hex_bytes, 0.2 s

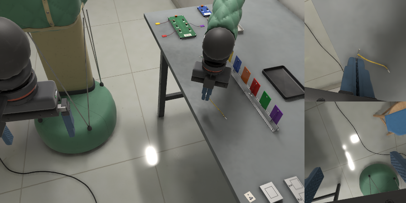R -216 437 304, 0 100 0, -99 0 -17, 110. L 190 636 601, 0 100 -1, 96 0 -29, 1. Camera 695, 1 74 67, 100 -2 0

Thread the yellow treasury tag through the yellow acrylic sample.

7FC8087FC8008008010009908176947FE7F3A44FF4
